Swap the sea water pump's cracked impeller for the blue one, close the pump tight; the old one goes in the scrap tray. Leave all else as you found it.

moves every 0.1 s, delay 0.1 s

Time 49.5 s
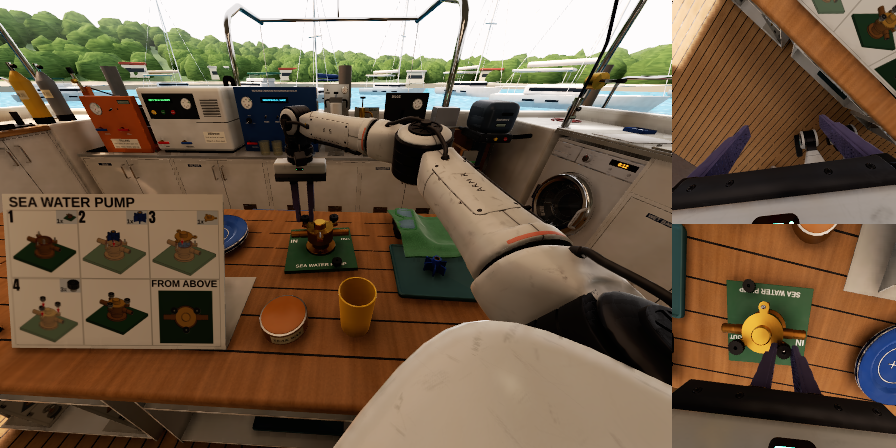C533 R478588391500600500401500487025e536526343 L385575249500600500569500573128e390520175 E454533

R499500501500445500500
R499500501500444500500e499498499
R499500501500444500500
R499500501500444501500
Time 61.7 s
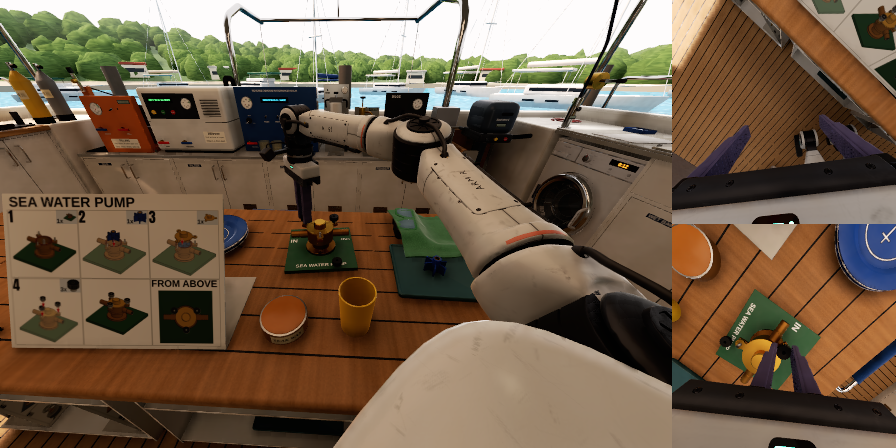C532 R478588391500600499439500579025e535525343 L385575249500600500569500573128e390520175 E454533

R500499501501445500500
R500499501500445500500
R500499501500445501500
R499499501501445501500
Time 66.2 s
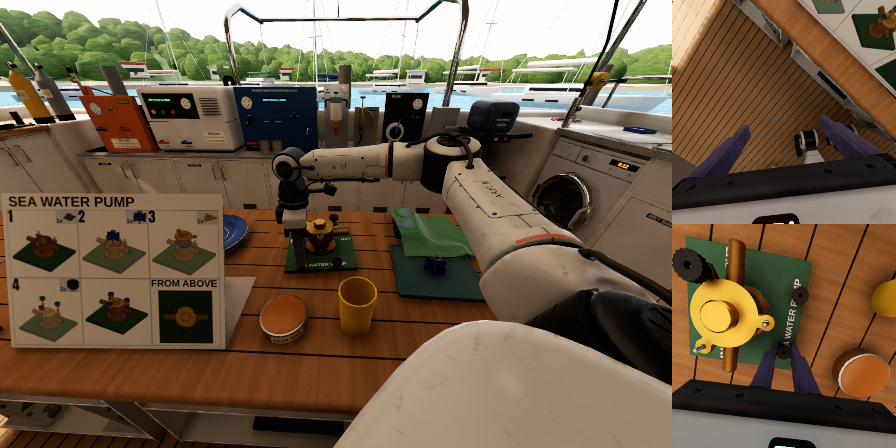C533 R477606365500600499511499401025e549531345 L385575249500600500569500573128e390520175 E454533

R500501500
hold
hold
hold
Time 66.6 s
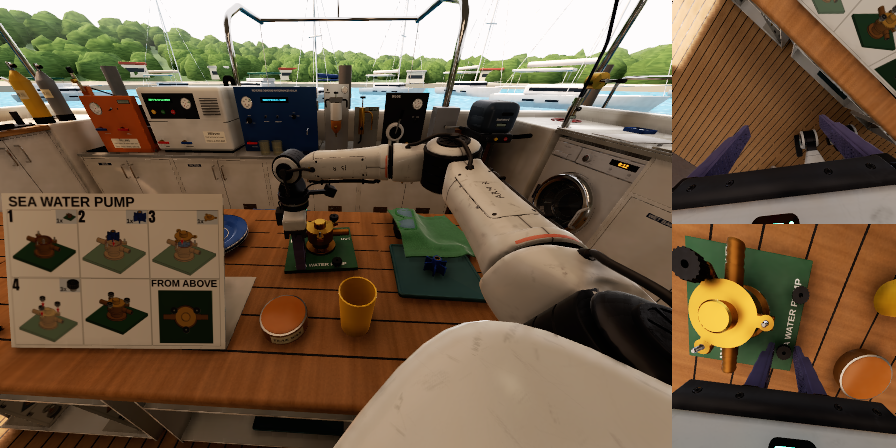C533 R477606365500600500510500401034e549531345 L385575249500600500569500573128e390520175 E454533

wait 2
R500491500
R500482500500504500500
R500474500500520500500
R500471500500536500500
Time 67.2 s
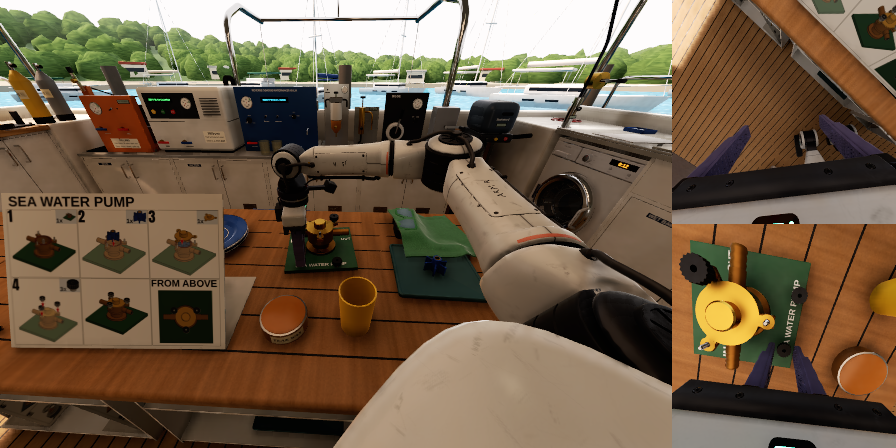C533 R477602365500600500508500400034e550530345 L385575249500600500569500573128e390520175 E454533

R500470500500547500500
R501471501499552500500e499485497
R503473504500554500500e499485497
R505475507500554500500e500487497
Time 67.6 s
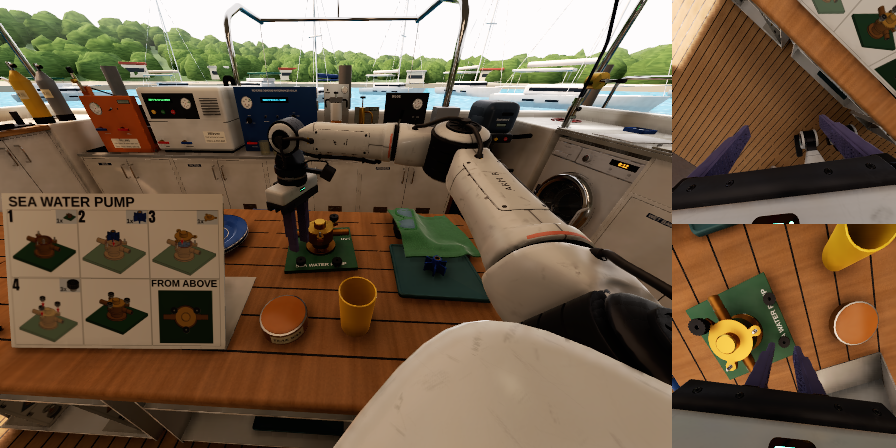C533 R478590365500600500445500416034e550525344 L385575249500600500569500573128e390520175 E454533

R510479512500554500500
R513484517500555500500
R516492520500555499500
R517497521500554499500
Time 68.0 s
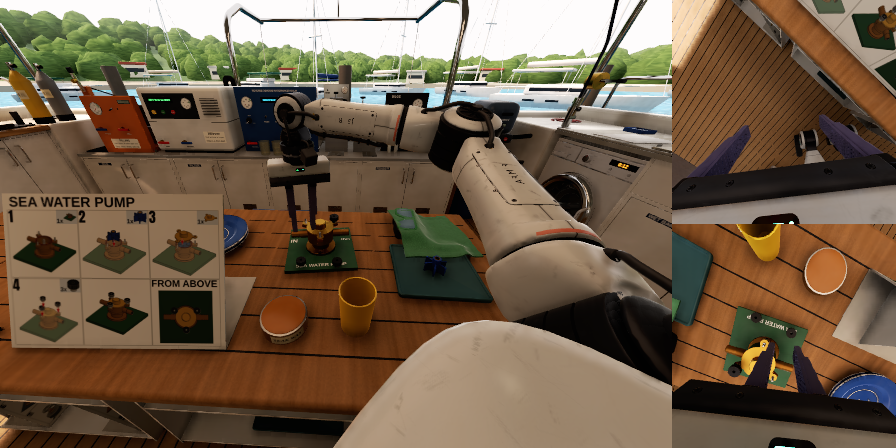C533 R481580370499600500401499485034e551521343 L385575249500600500569500573128e390520175 E454533

R518499522500554500500
R518500523500554500500e505498499
R518500523500554500500e503496499
R517500522500554500500
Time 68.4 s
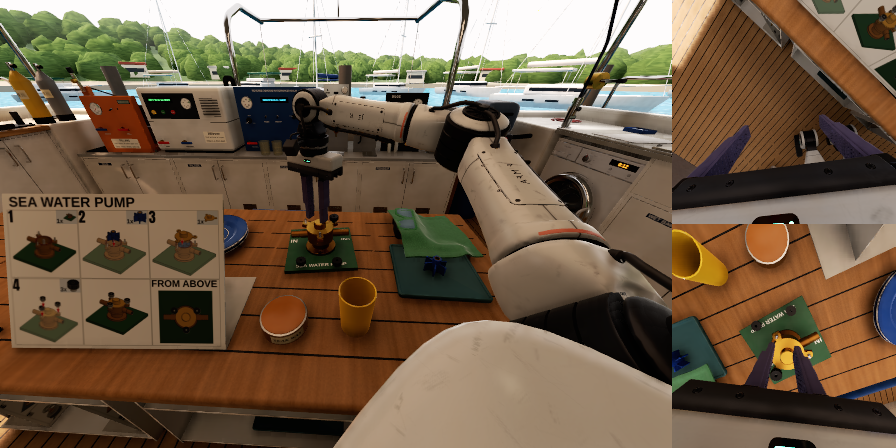C533 R489580380500600500422500563034e554520342 L385575249500600500569500573128e390520175 E454533

R518500522500552500500
R517501521500547499500
R513505517501531499500
R509508511501514500500
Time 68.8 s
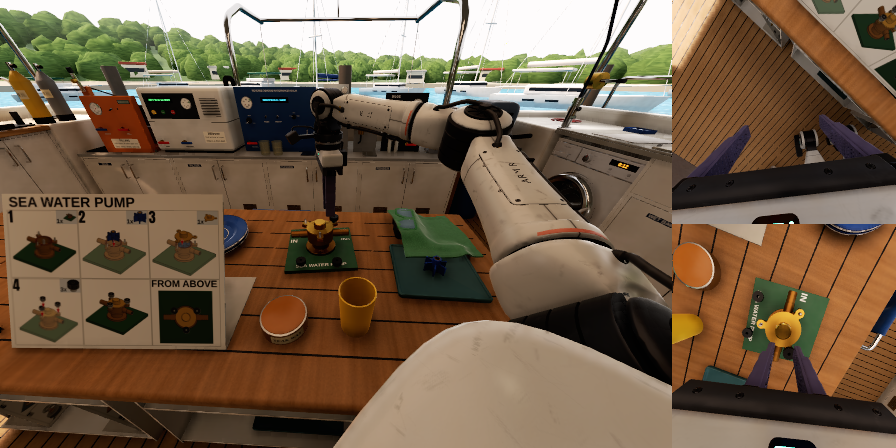C533 R497580390500600499489501599034e554520342 L385575249500600500569500573128e390520175 E454533

R505508506500504500500
R502506502
hold
hold
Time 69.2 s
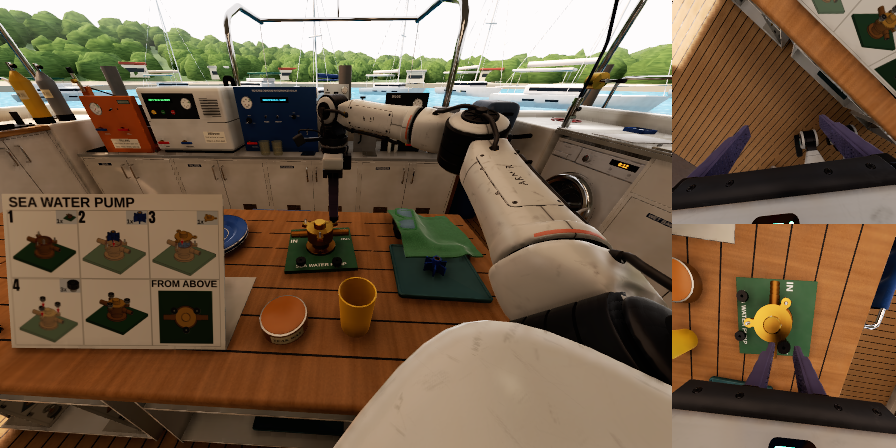C533 R499583393500600500501500600034e555522343 L385575249500600500569500573128e390520175 E454533

hold
R500505500
R500511500
R500513500
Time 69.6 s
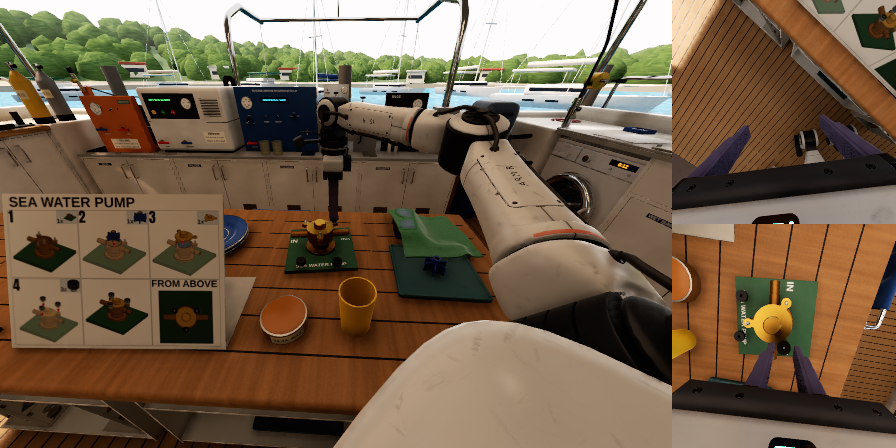C533 R499584393500600500501500600034e555522343 L385575249500600500569500573128e390520175 E454533

R500511500
R500506500
R500502500
hold
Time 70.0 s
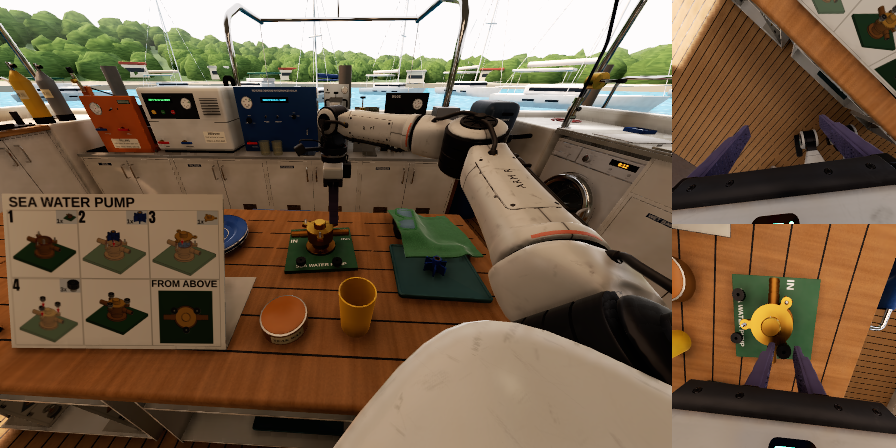C533 R499588393500600500501500600034e555524343 L385575249500600500569500573128e390520175 E454533

R500500500500500500466
hold
hold
hold
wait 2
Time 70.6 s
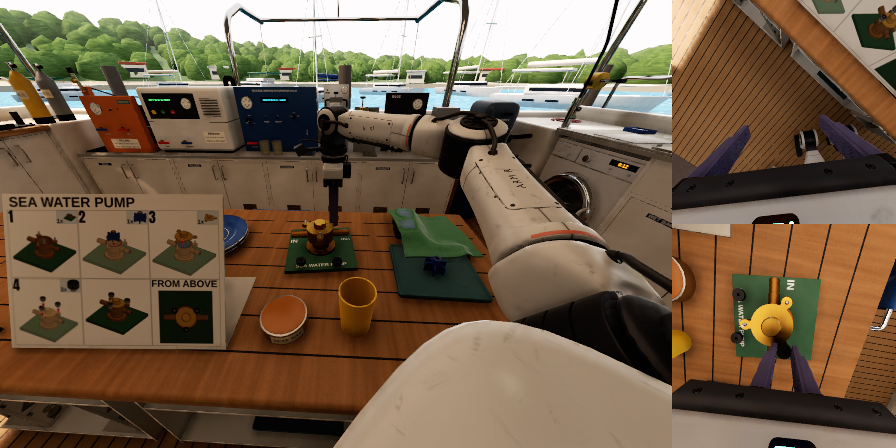C533 R499588393500600500501500600025e555524343 L385575249500600500569500573128e390520175 E454533

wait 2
R500500500501477500500
R500500501501454500500
R500500501500446500500e500499499
R500500501500445500500
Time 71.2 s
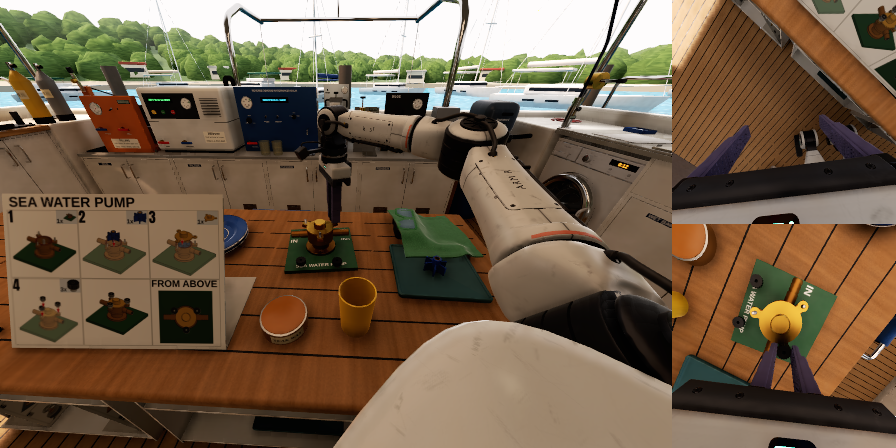C533 R499588393500600500458500591025e556525343 L385575249500600500569500573128e390520175 E454533

R500500501501445500500
R500500501501445500500
R500500501500445500500
R500500501500445500500
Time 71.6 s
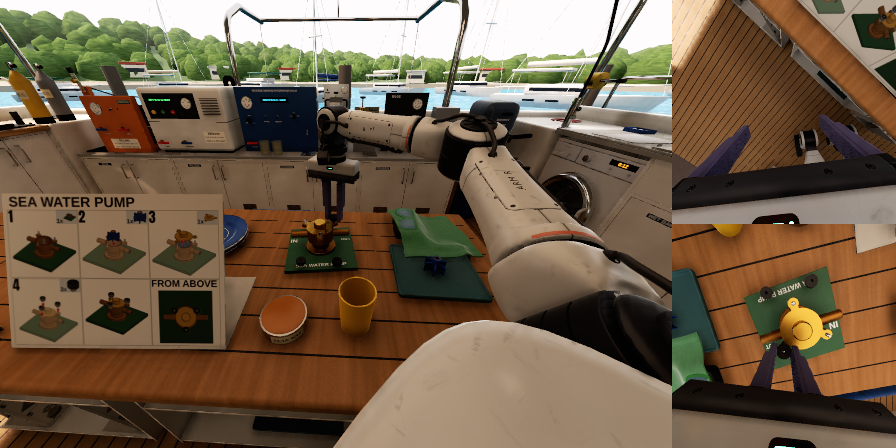C533 R499588393500600500402500519025e556525343 L385575249500600500569500573128e390520175 E454533

R500500501500446500500
R500500501500446500500e501499499
R500500501500445500500
R500500501500445500500
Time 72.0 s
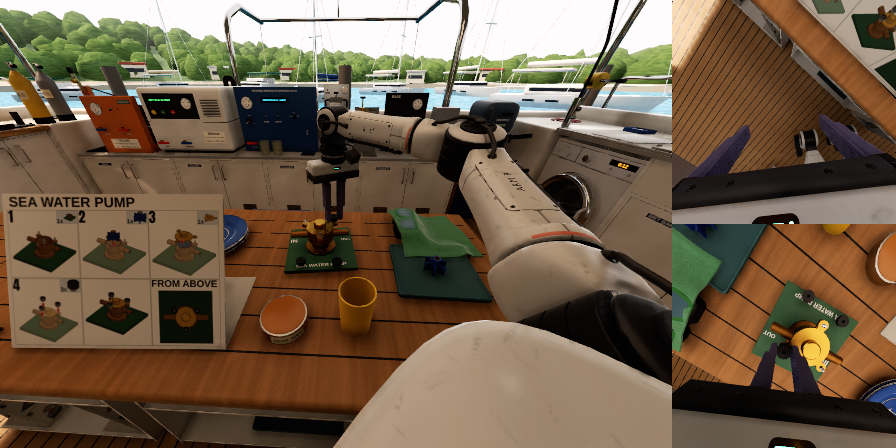C533 R499588393500600500414500449025e556526343 L385575249500600500569500573128e390520175 E454533

R500500501500445500500
R500500501500445500500
R499500501500445500500
R499500501500445500500
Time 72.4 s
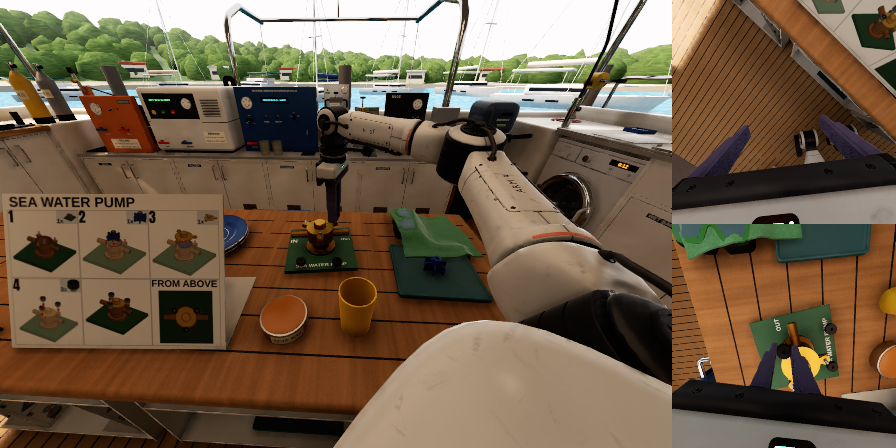C533 R499588393500600500480500402025e556527344 L385575249500600500569500573128e390520175 E454533

R499500501500445500500e499499500
R500500500500445500500
R500500500500445500500
R499500500500445500500
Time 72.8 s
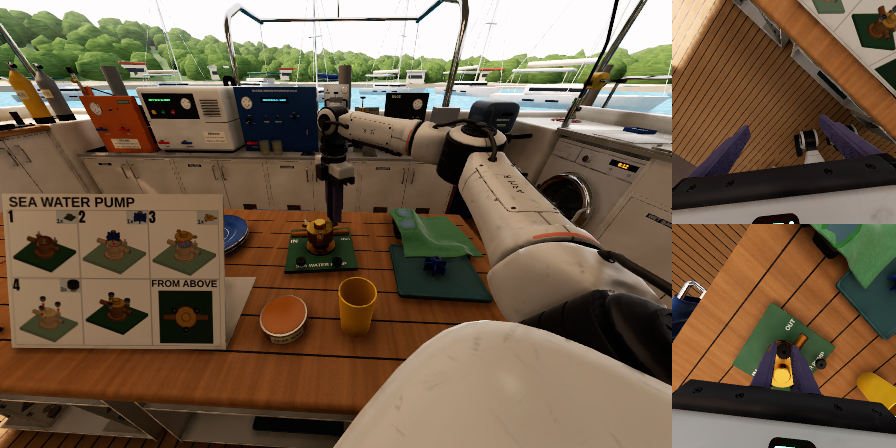C533 R499588393500600500560500420025e556527344 L385575249500600500569500573128e390520175 E454533

R499500500500445500500
R500500500500445500500
R500500500500445500500e498498501
R500500500500449500510
